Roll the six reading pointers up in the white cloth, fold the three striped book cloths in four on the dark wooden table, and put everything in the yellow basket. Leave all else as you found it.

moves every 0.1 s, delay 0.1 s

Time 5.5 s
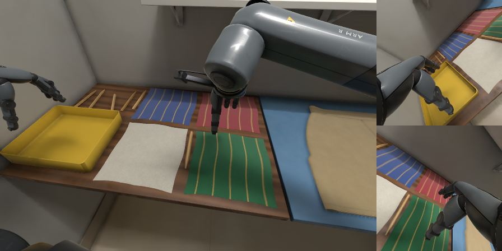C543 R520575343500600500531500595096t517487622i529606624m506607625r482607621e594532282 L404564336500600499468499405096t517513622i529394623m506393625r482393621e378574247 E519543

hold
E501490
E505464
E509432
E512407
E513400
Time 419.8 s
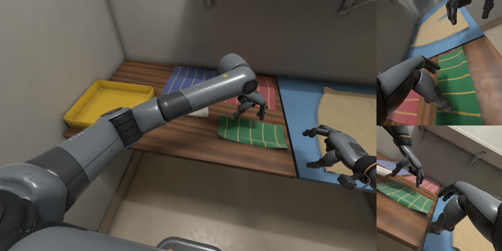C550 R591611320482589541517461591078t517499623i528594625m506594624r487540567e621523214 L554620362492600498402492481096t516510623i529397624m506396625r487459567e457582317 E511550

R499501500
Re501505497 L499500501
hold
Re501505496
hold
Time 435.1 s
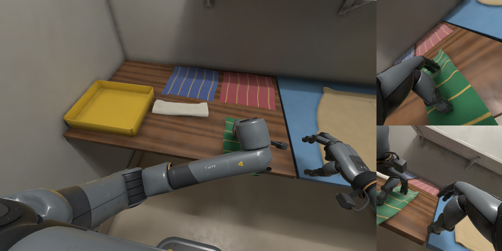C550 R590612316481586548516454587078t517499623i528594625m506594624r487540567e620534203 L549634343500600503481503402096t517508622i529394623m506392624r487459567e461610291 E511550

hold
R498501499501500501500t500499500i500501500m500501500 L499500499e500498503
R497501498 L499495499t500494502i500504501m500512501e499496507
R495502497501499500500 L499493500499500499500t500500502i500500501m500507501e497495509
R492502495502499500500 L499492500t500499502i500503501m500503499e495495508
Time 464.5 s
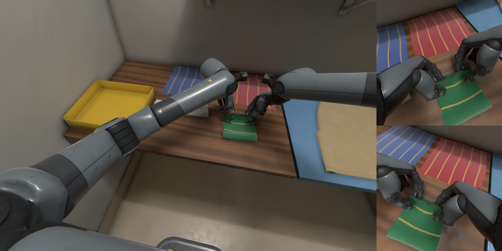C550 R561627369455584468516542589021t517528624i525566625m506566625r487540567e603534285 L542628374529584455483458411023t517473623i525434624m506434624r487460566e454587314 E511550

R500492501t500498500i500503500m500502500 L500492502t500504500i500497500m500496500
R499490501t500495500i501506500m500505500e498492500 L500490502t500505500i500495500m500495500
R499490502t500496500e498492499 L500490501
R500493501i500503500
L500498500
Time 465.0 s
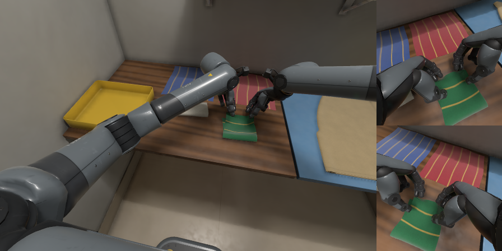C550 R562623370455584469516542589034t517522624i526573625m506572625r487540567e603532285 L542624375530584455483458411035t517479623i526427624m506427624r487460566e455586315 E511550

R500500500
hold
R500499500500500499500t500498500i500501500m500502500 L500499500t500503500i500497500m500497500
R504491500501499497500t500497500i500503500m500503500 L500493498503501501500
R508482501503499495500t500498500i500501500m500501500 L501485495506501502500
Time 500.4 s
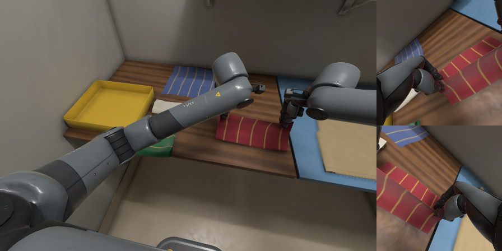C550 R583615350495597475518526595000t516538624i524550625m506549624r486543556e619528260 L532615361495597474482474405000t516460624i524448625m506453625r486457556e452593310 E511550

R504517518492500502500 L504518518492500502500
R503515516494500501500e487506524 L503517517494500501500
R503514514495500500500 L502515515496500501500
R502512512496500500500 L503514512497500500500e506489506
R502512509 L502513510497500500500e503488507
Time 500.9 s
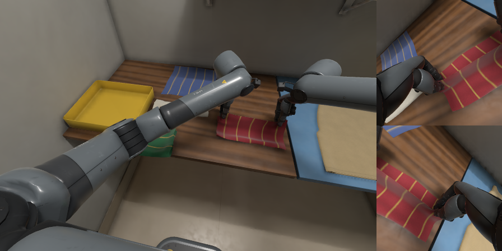C550 R585623359493592462517539590000t516538624i524550625m506549624r486543556e612532274 L534624369493592461483461410000t516460624i524448625m506453625r486457556e460588313 E511550

R502509508498500500500 L501510509498500501500e503490505
R502507506 L501507506
R501505504499501501500 L501505504500500500500
R501502502
R500500501500500500500
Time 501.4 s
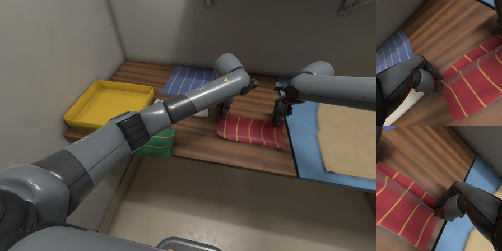C550 R586627362492591458517542589000t516538624i524550625m506549624r486543556e609536279 L534628373492591459483458411000t516460624i524448625m506453625r486457556e462583315 E511550

hold
hold
R499503501 L500503501
R499505503 L500506501
R500505503 L500506500
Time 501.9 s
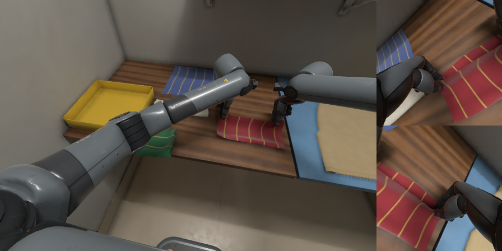C550 R586628362492591458517542589000t516538624i524550625m506549624r486543556e609536280 L534629373492591459483458411000t516460624i524448625m506453625r486457556e462583315 E511550

R500504502i499488495 L500504500t503479492m500509495
R500502501t503516494i499493497m500496497r500499502 Lt503485494i499509496m500504496r500501502
R500500501t502504497i500504499m500505499r500499505 L500499500t501498498i500498499m500494499r500503506
Rt501495499i501510500m500511500r500496507 Lt501507500i501491500m500487500r500501507
Rt501493500i501514501m500511501r500498507 Lt501509500i501489500m500487500r500500507
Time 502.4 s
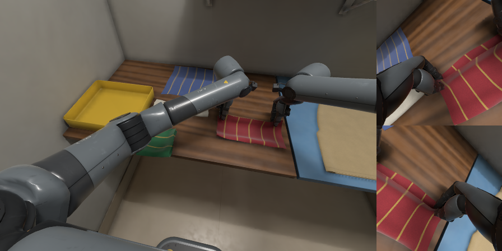C550 R586630364492591458517542589000t516538623i524553625m506553624r487541559e608538281 L534630373492591459483458411000t516460623i524446625m506449624r487459560e462584315 E511550

Rt501492501i501510500m500509501r500500506 Lt500509501i501491500m500490501r500500506
Rt500496501i500504500m500503501r500501504 L500500500t500504500i500497499m500496500
Rt500499500i500499499 Lr500501502
Rt500498500i500501500m500502500 Lt500502500i500499500m500498500
R500498500t500498500 L500499500
R500497501 L500498501t500504500i500497500m500497500
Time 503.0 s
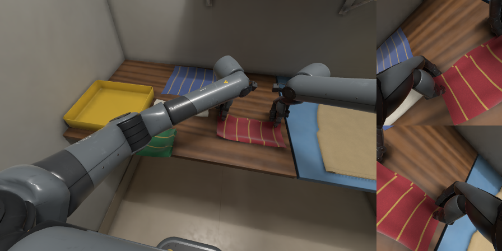C550 R586630363492591458517542589014t517531624i525562624m506562625r487540567e608538281 L534630373492591459483458411014t517468623i525438624m506437624r487460567e462584315 E511550

R500496501t500496500i500504500m500504500 L500496501t500504500i500496500m500497500
R500495501t500498500i500502500m500502500 L500495501t500503500i500497500m500498500
R500494501t500494500i501505500m500505500 L500493502t500505500i500495500m500495500
R500492502t500498500i500502500m500502500 L500492502t500503500i500498500m500497500
R500490502t500494500i501506500m500506500 L500491502t500506500i501495500m500494500
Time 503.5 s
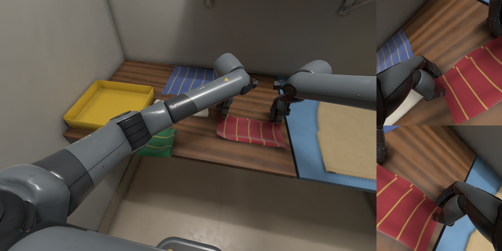C550 R586627364492591459517542589023t517527624i525567625m506567625r487540567e608537281 L534628374492591459483458411024t517473623i525433625m506433624r487460567e463582315 E511550

R500490501 L500490501
R500493501 L500493501
L500497500
hold
hold
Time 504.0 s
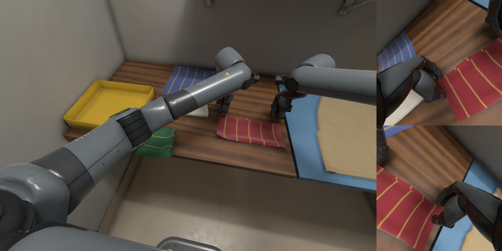C550 R586624365492591459517542589035t517521624i526573625m506573625r487540567e608536281 L534624375492591459483458411035t517479623i526428625m506427625r487460567e463581316 E511550

R502495498502500499500t500498500i500502500m500502500 L501494499501504500500t500503500i500497500m500498500
R503489496503500499500 L503488497502508499500
R503486494504500499500t500494500i500505500m500505500 L504484496502509499500t500505500i501495500m500495500
R503486494504500499500t500498500i500501500m500501500 L503485496502509499500t500502500i500498500m500498500
R503486493505500499500t500493500i501506500m500506500e508488486 L504487496503511499500t500506500i501494500m500494500
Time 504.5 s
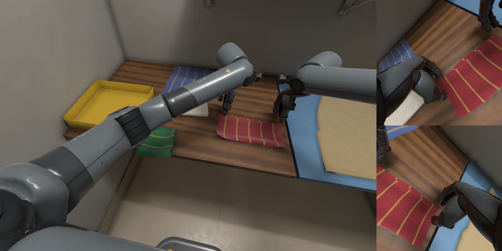C550 R587619363493593463518538591041t517518624i526576625m506576625r487540567e610533277 L536619374489592462473460412043t516483623i526424625m506424625r487460567e462580317 E511550

R504487493505499499500t500498500i500502500m500502500 L505490495504512499500t500502500i500498500m500498500
R505490491505499499500t500493500i501507500m500507500 L506494494504513498500t500507500i501494500m500493500
R505494491506500499500t500499500i500501500m500501500 L506498494503514497500t500502500i500499500m500498500
R505497490507500499500t500494500i501506500m500506500 L507500494503515496500t500507500i501493500m500493500
R504499489507500500500t500498500i500501500m500501500 L507501494503514496500t500502500i500498500m500499500
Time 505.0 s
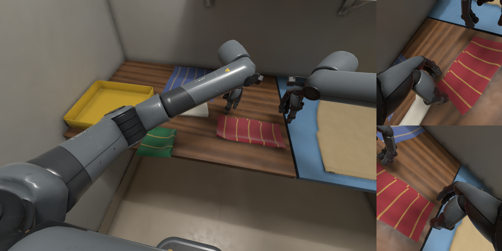C550 R590614360496596473518527595052t516512624i527581625m506581625r487540567e615529269 L539616371484594471451467419054t516488624i527419625m506418625r487460567e460580317 E511550

R505500487506500500500t500493500i501506500m500506500 L507500494503514497500t500507500i501493500m500494500
R505499486506500499500 L507500493504514497500t500502500i500498500m500499500
R504499486507500499500 L508500493504514496500t501507500i501493500m500493500
R504499485507500500500 L507501494503514496500t501502500i500498500m500498500
R504500484507500500500 L507500494503514496500t500507500i501493500m500493500
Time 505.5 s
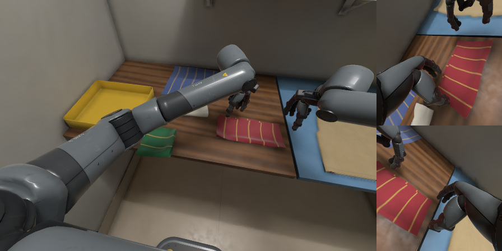C550 R592614353496599486518514597065t516506624i527587625m506587625r487540567e620529258 L543617368483597482429476434068t517495624i527411625m506411625r487460567e457582316 E511550

R504500484507500499500 L508501493503514496500t500502500i500498500m500498500
R503500485507501499500 L508501493503514496500t500507500i501493500m500493500
R503500485507500500500 L508501493504515497500t500503500i500498500m500497500
R503501485507500500500 L507501494503514497500t500507500i501493500m500492500
R502501485507500499500 L508502494502514496500t500503500i500498500m500497500e498499501
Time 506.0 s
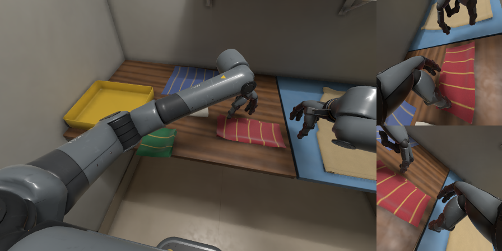C550 R594614345497600500518501598065t516505624i527587625m506587625r487540567e625530245 L547618365486599492412484455081t517502624i528404625m506405625r487460567e456584316 E511550

R502501485506500499500 L508503494502514496500t500507499i500496500m500493500
R501501485506500500500 L507504494501514496500t500503500i500497500m500497500
R501502486507500499500 L507505494500514496500t500506499i501494499m500493500
R501503486507500499500 L507506494500514496500t500501500i500498500m500498500
R501504486507500499500 L508508494501514496500t501504499i500496499m500496500
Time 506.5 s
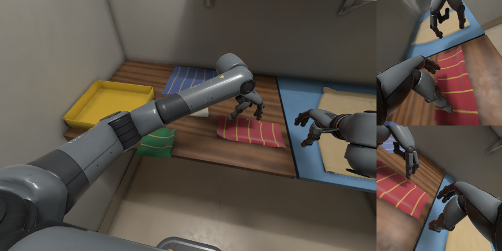C550 R595614338499599513518488598065t516505624i527587625m506587625r487540567e626531234 L552620362491600497402491480096t516510623i529397624m506396625r487460567e456584316 E511550

R501505486507500499500 L508509495501513496500
R500506486506500499500 L507510495500513496500
R500506486506499500500 L507510495500513497500t500501500
R499506488506499500500 L507509495501512497500
R500505489505500499500 L506508496501511497500
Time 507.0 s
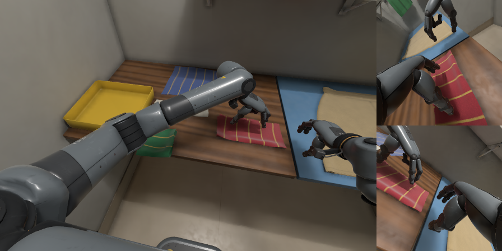C550 R595617331500597525518475595065t516505624i527587625m506587625r487540567e626532225 L556625359497600499400497505096t517513622i529395624m506394625r487460567e459584315 E511550

R499504491504500499500 L505507496500509497500
R499503493503500500500 L504506497500507498500
R500503495502500500500 L502505498500505499500
R500502496 L501503499500503499500
R500501498501500500500 L501501499
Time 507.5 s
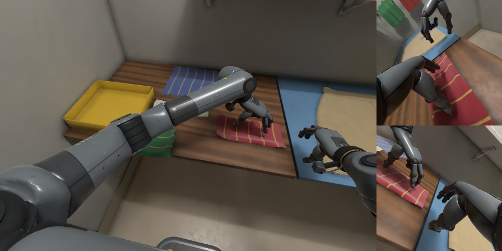C550 R595619327501595531518469593065t516505624i527587625m506587625r487540567e625532223 L558629358501600499402501519096t517513622i529395624m506394625r487460567e463584314 E511550

hold
hold
hold
L500504500
L500507501
